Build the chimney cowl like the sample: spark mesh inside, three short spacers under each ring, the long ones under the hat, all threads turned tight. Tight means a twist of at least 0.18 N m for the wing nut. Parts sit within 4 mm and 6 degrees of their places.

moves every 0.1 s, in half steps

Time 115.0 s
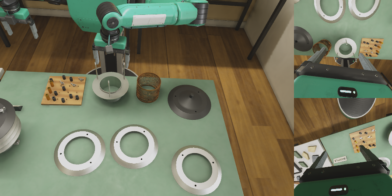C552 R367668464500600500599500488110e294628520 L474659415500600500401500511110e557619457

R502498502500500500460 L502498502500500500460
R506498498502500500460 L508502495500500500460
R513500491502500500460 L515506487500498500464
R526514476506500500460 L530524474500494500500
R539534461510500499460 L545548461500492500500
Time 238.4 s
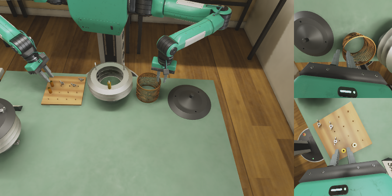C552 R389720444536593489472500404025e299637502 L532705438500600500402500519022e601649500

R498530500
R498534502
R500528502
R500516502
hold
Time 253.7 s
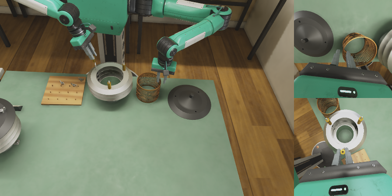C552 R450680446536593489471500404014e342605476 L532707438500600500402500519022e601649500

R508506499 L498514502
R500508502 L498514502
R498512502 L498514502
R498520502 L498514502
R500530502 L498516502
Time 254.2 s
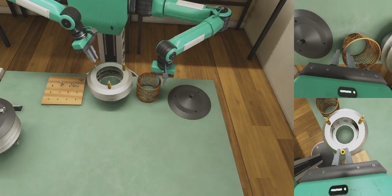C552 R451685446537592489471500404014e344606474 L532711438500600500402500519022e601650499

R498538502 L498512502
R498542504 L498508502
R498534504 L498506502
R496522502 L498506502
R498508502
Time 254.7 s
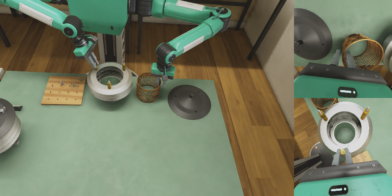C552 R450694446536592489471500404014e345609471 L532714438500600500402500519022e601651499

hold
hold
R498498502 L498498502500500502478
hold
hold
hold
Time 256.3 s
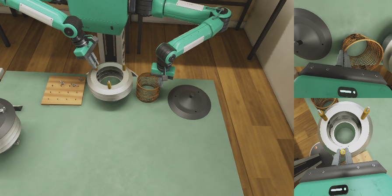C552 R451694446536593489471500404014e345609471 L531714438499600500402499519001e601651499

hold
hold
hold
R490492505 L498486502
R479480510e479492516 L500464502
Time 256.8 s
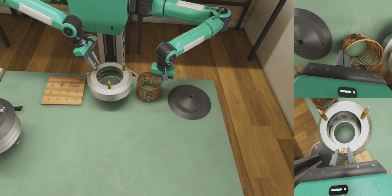C552 R449693446536593489471500404025e345609471 L532713438499600500402499519001e601651499

R463478511e469492522 L498442502
R451488511500500504500 L498426504
R444514508503500512500 L496416502500502500500
R444542502505500520500 L498410500500504500500
R442564498508500524500 L500404500500506500500e493472492
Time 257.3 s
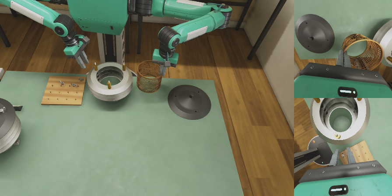C552 R436697447526596492471500404025e338609476 L531691438499600500402499522001e601647499

R438576496508500526500 L500394502500506500500e491466491
R436578496508500526500 L494390502500508500500e485464481
R434576497508500528500 L484388501500510498500e482458475
R444568498506500524500 L464400497500510498500
R456562499505500518500 L435418492500512500500
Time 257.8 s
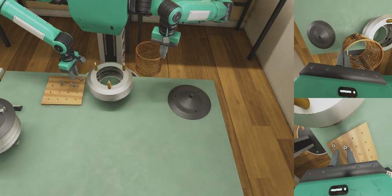C552 R421716446505600499471500404025e341614471 L528665437500600500404500529001e597636494

R472552500503500512500e517518481 L411446490500512500500
R486544501e517516483 L395472489500510500500
R496530502 L389488490498510500500
L389496488498510502500e431460433
L389500488500508502500e427462435
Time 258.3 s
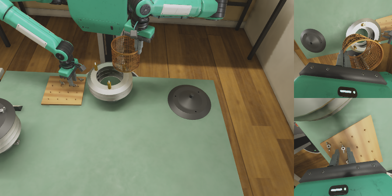C552 R417726445500600500471500404025e344618467 L498657433500600500408500540001e581623476

L391500490500508500500e423466437
L413506492500508500500e436480450
L445516494e462496469
L474516498
L492508501
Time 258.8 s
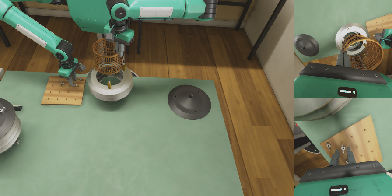C552 R417726445500600500471500404025e344618467 L481660431500600500410500543001e567618465

hold
hold
hold
hold
L500498504500500502500
hold
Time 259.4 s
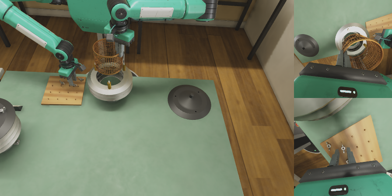C552 R417726445500600500471500404025e344618467 L481661431500600500410500543001e567618465

L498496502
hold
hold
L498516504
L498534504
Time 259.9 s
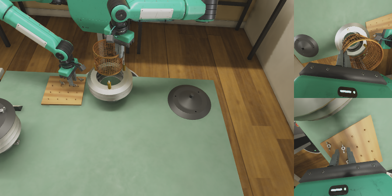C552 R417726445500600500471500404025e344618467 L481663431500600500410500543001e567619465

L498552502
L498564502e503524490
L498572504e503526490
L498576504e503532488
L498576502e501534488
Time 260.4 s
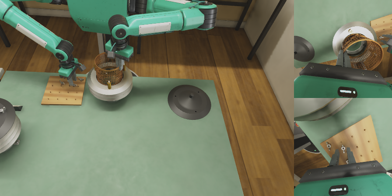C552 R417726445500600500471500404025e344618467 L481683431500600500410500543001e569626462

L500570502e499532488
L500552504e499526490
L498534504e500514494
L498524502500502502500e496512494
L498516502
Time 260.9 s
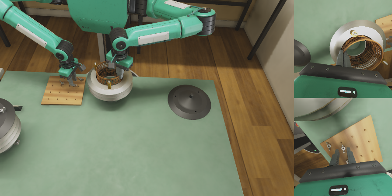C552 R417726445500600500471500404025e344618467 L481695431499600500410499544001e569631460

L500508502
hold
hold
hold
L498498502500500500517
hold
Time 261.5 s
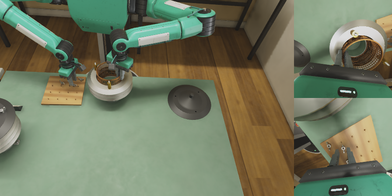C552 R417726445500600500471500404025e344618467 L481696431499600500410499544018e569632460

hold
hold
L498486502
L498468502
L506452504
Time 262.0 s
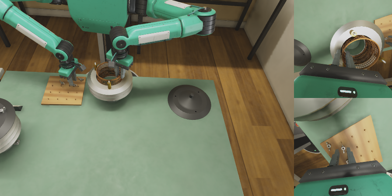C552 R417726445500600500471500404025e344618467 L481691431499600500410499544018e569631461

L520444503
L536454501500494498516
L550482502500484498500
L568508501500478500500e549516541
L586522502500476500500e560524554
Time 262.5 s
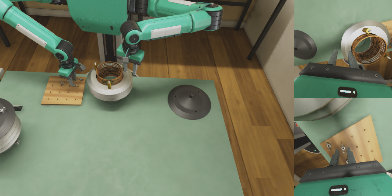C552 R417726445500600500471500404025e344618467 L495686431499600500405499533034e578631469

L598528503500476500500e562530562
L600528503500476500500
L600528501500476498500
R498500502 L600528501500476498500
L600528501500476498500
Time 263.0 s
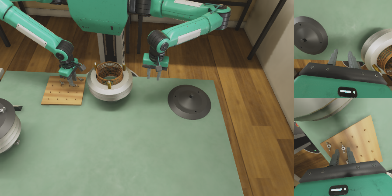C552 R417726445500600500471500404025e344618467 L523695431499600500401499510034e595641488

L600528503500476498500
L600528503500474498500
L600526501500474500500
L600526501500476500500
L598526501498476498500
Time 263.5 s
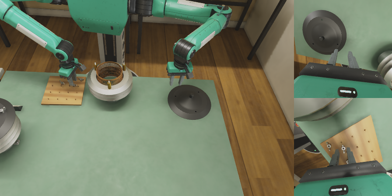C552 R417726445500600500471500404025e344618467 L551703431499600500401499486034e604652506

L596528501498476498500
L592526502500478498500
L578524503500480498500
L558524502500484498500
L536528501500490498500
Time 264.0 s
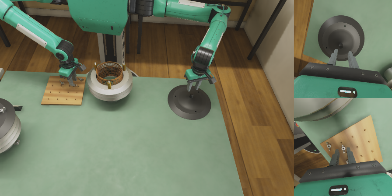C552 R417726445500600500471500404025e343618467 L573711431500600500405500468034e607657517

L516534501
L504528502
hold
L498500502
hold
hold
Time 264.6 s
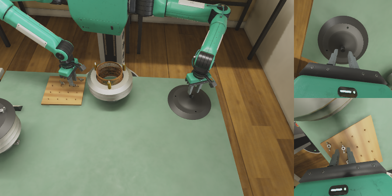C552 R417726445500600500471500404025e343618467 L574716431500600500405500467034e607657518

L498512504
L498526504500500502500
L498532504
L498532504
L498526502
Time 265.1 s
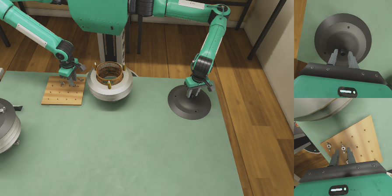C552 R417726445500600500471500404025e343618467 L574724431499600500405499467034e607658518

L498516502
L498506502
L498500502
hold
L498498502500500500466
hold
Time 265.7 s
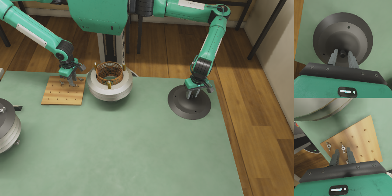C552 R417726445500600500471500404025e343618467 L574726431499600500405499467031e607658518

hold
hold
hold
hold
L498476502
L498454502
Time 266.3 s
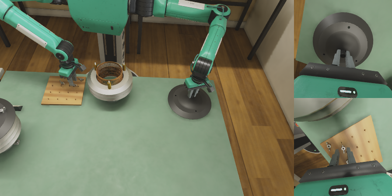C552 R417726445500600500471500404025e343618467 L574723431499600500405499467017e607658518

L492432501
L486420503
L472420504
L454424503498502500500
L432432505498504498500
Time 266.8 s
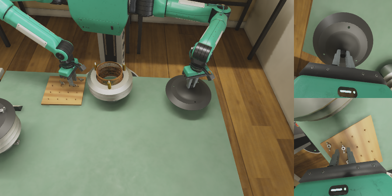C552 R417726445500600500471500404025e343618467 L567704432499600500405499468017e607656517

L414436506500506500500
L406440509500506500500
L406440507500506500500
L406440507500506500500e480468441
L404438509e476458440
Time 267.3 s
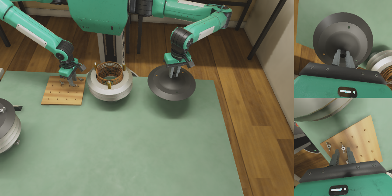C552 R417726445500600500471500404025e343618467 L544690433500600500404500473017e603650503

L406440509500504500500
L404440507498506500500
L402444507498506500500
L402448509500506500500e455454433
L398454509500506500500e449454431
